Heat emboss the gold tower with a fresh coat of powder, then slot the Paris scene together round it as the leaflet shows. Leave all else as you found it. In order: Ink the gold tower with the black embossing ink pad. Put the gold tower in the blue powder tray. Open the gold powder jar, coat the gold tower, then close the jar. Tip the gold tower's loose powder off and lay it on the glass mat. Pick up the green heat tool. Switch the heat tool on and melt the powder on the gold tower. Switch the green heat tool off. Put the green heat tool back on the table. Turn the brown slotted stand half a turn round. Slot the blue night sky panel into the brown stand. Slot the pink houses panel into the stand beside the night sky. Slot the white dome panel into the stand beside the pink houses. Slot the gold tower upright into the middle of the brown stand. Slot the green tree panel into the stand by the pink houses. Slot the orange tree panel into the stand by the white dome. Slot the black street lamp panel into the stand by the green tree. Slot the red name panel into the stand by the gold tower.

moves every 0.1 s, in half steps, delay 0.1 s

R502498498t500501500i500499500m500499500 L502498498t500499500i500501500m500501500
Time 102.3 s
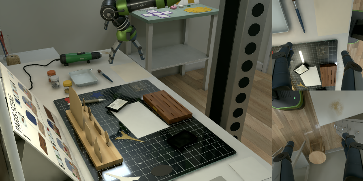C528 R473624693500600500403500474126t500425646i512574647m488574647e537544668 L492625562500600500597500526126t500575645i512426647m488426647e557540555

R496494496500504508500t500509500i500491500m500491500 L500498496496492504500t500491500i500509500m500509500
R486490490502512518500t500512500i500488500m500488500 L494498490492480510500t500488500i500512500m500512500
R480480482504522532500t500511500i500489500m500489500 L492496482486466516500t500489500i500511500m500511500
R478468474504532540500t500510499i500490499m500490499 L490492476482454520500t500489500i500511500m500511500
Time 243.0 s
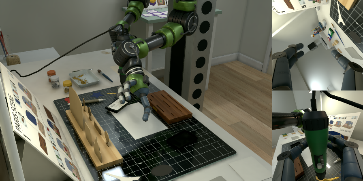C528 R490607536487500401401500513042t500470645i512530646m488528645e507579671 L503614438495515401564576508075t500547646i512454647m488455647e551580555

R508498498
R506498498t500527492i500475492
R506498500
R506498500
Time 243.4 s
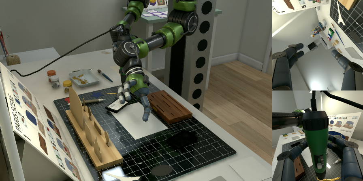C528 R491607535487500401401500513042t500470645i512530646m488528645e506579670 L503614438495515401564576508075t500547646i512454647m488455647e551580555

R506498500
R506498498
R506496498
R508498498
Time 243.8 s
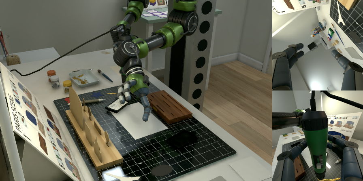C528 R492607535487500401401500513042t500469645i512529646m488527645e506579670 L503614438495515401564576508075t500547646i512454647m488455647e551580555

hold
R506498500t500529490i500477493m500477492
R506498500
R506496498
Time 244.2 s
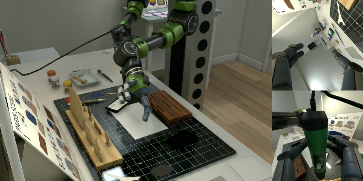C528 R492607534487500401401500513042t500469645i512529646m488527645e506579670 L503614438495515401564576508075t500547646i512454647m488455647e551580555

R506498498
R506498498
R508498500
R508498500
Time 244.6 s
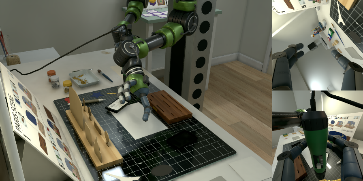C528 R493607534487500401401500513042t500469645i512529646m488527645e505579670 L503614438495515401564576508075t500547646i512454647m488455647e551580555

R508498500
hold
hold
hold
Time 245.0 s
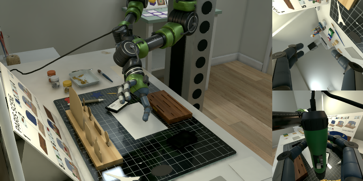C528 R494607534487500401401500513042t500469645i512529646m488527645e505579670 L503614438495515401564576508075t500547646i512454647m488455647e551580555

R502496500
R504496500
R506496498
R506498498
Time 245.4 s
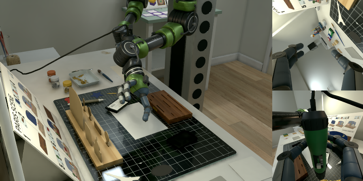C528 R494607533487500401401500513042t500469645i512529646m488527645e505579670 L503614438495515401564576508075t500547646i512454647m488455647e551580555

hold
R506498500
hold
hold
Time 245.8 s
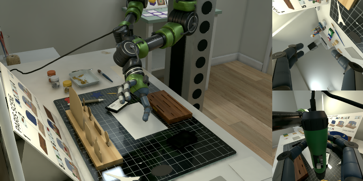C528 R495607533487500401401500513042t500469645i512529646m488527645e505579670 L503614438495515401564576508075t500547646i512454647m488455647e551580555

hold
hold
hold
hold
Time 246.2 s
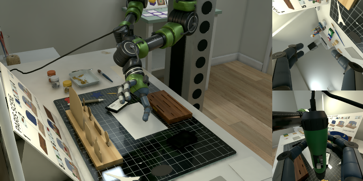C528 R495607533487500401401500513042t500469645i512529646m488527645e505579670 L503614438495515401564576508075t500547646i512454647m488455647e551580555

hold
hold
hold
hold
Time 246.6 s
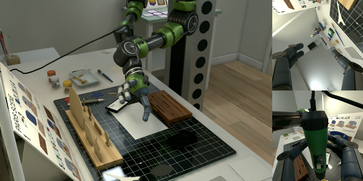C528 R495607533487500401401500513042t500469645i512529646m488527645e505579670 L503614438495515401564576508075t500547646i512454647m488455647e551580555

hold
hold
R502498504
R502498508
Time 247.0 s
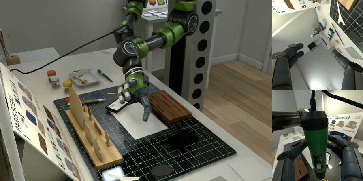C528 R495607533487500401401500513042t500469645i512529646m488527645e505579670 L503614438495515401564576508075t500547646i512454647m488455647e551580555

R500498510
R500498512
R500498514
R502498514
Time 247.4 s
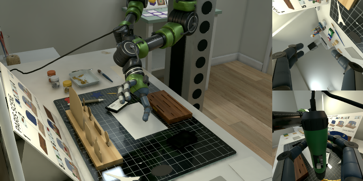C528 R495607534487500401401500513042t500469645i512529646m488527645e505579671 L503614438495515401564576508075t500547646i512454647m488455647e551580555

R502498514
R502496514
R500498516
R500498516
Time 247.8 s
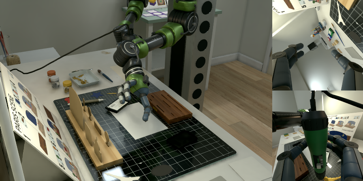C528 R495607536487500401401500513042t500469645i512529646m488527645e506578673 L503614438495515401564576508075t500547646i512454647m488455647e551580555

R500498516
R502498514
R502498514
R502498514
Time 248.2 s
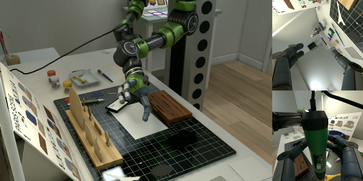C528 R495607539487500401401500513042t500469645i512529646m488527645e507578675 L503614438495515401564576508075t500547646i512454647m488455647e551580555

R502496516
R502496516
R502498516
R500498514
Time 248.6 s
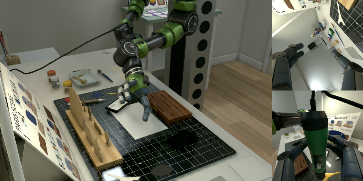C528 R495607541487500401401500513042t500469645i512529646m488527645e507577676 L503614438495515401564576508075t500547646i512454647m488455647e551580555

R500498514
R500498514
R502498512
R502498510
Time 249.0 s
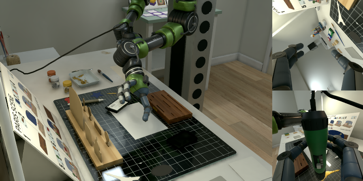C528 R495607543487500401401500513042t500469645i512529646m488527645e508577678 L503614438495515401564576508075t500547646i512454647m488455647e551580555

hold
R502498506
hold
hold
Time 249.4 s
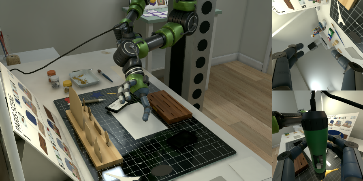C528 R495607544487500401401500513042t500469645i512529646m488527645e509577679 L503614438495515401564576508075t500547646i512454647m488455647e551580555

hold
hold
hold
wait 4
Rt500530490i500478494m500478493
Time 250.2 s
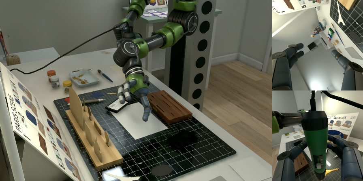C528 R495607544487500401401500513042t500469645i512529646m488527645e509576679 L503614438495515401564576508075t500547646i512454647m488455647e551580555

hold
hold
hold
hold
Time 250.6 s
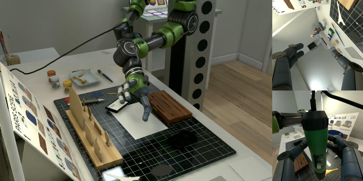C528 R495607544487500401401500513042t500470645i512530646m488527645e509576679 L503614438495515401564576508075t500547646i512454647m488455647e551580555

hold
R500498500
hold
hold
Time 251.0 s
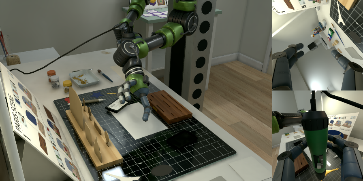C528 R495607544487500401401500513042t500470645i512530646m488527645e509576679 L503614438495515401564576508075t500547646i512454647m488455647e551580555

hold
hold
R500496500
R498496500
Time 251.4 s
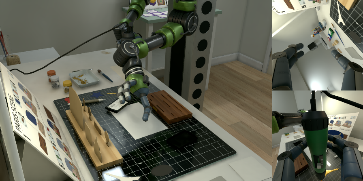C528 R494607544487500401401500513042t500470645i512530646m488527645e509577679 L503614438495515401564576508075t500547646i512454647m488455647e551580555

R496496498
R496498498
hold
R498498498
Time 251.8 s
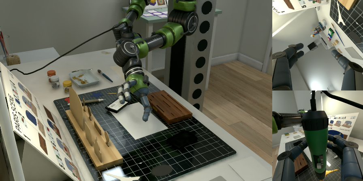C528 R494607544487500401401500513042t500470645i512530646m488527645e509577678 L503614438495515401564576508075t500547646i512454647m488455647e551580555

R498498498
R496498498
R496498498
hold
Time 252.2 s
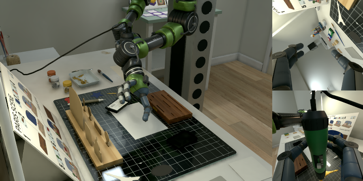C528 R493607543487500401401500513042t500470645i512530646m488527645e509577677 L503614438495515401564576508075t500547646i512454647m488455647e551580555

R498498498
R498498500
R496498498
hold
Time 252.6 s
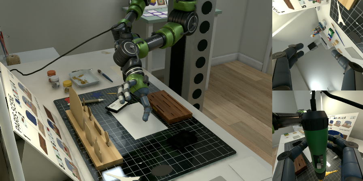C528 R492607542487500401401500513042t500470645i512530646m488527645e509577677 L503614438495515401564576508075t500547646i512454647m488455647e551580555

R498498498
R498498498
R496498498
hold
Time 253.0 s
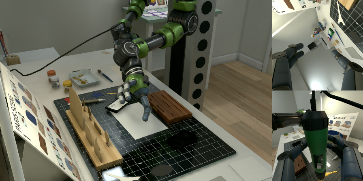C528 R491607542487500401401500513042t500470645i512530646m488527645e509577676 L503614438495515401564576508075t500547646i512454647m488455647e551580555

R498498500
R498496500
R496496498
R496498498
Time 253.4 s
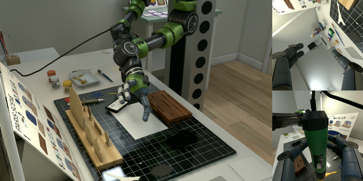C528 R491607541487500401401500513042t500470645i512530646m488527645e509577675 L503614438495515401564576508075t500547646i512454647m488455647e551580555

R496498498
R498498498
R498496498
R498498498
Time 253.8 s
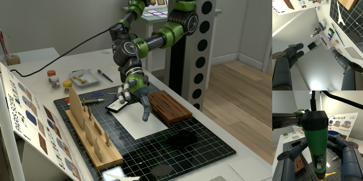C528 R490607541487500401401500513042t500470645i512530646m488527645e509578674 L503614438495515401564576508075t500547646i512454647m488455647e551580555

R498498500
R498498500
R498496500
R498496500
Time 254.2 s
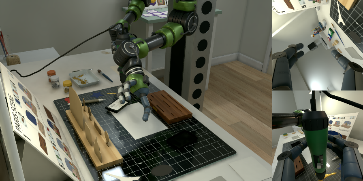C528 R489607540487500401401500513042t500470645i512530646m488527645e509578674 L503614438495515401564576508075t500547646i512454647m488455647e551580555

R498498500
R498498500
R498498500
R498496500
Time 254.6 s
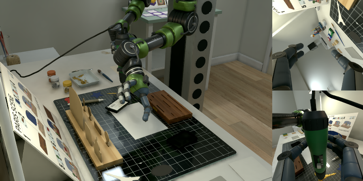C528 R489607540487500401401500513042t500470645i512530646m488527645e509578673 L503614438495515401564576508075t500547646i512454647m488455647e551580555

R498492502
R496480500500502500500
R494468498502504500500
R488458490506508498500
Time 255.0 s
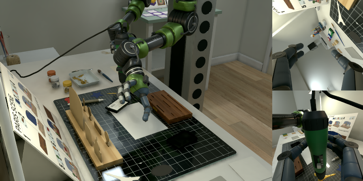C528 R488606540487500401401500513042t500470645i512530646m488527645e509578673 L503614438495515401564576508075t500547646i512454647m488455647e551580555

R478456482510514496500
R464460472516522492500
R452470462522530488500
R444478453526536486500
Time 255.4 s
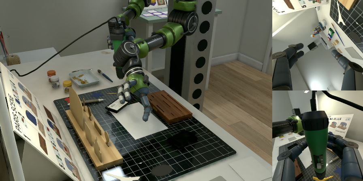C528 R484599537480506402402502521042t500470645i512530646m488527645e508578674 L503614438495515401564576508075t500547646i512454647m488455647e551580555

R438484449528540484500
R436486449528540484500
R436488447528540484500
R436488447530540484500
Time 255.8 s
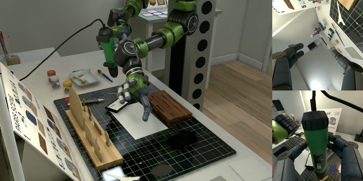C528 R473597528460525412409505542042t500470645i512530646m488527645e505579667 L503614438495515401564576508075t500547646i512454647m488455647e551580555

R434488447530542482500
R436488449528542482500
R438490451528540484500
R446490457524534486500
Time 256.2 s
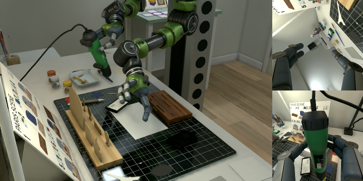C528 R462596519445543429423504563042t500470645i512530646m488527645e501580653 L503614438495515401564576508075t500547646i512454647m488455647e551580555

R456490466520528488500
R472492482512518492500
hold
hold
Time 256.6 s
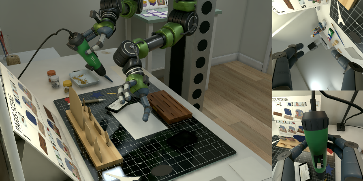C528 R453595512437556446435501576042t500470645i512530646m488527645e497579639 L503614438495515401564576508075t500547646i512454647m488455647e551580555

hold
R502496502500500502500
R502498502
hold
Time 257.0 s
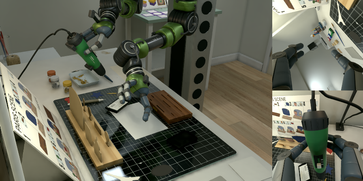C528 R453595512437556447436500577042t500470645i512530646m488527645e497579638 L503614438495515401564576508075t500547646i512454647m488455647e551580555

hold
hold
L500496510
L496488538494508494500
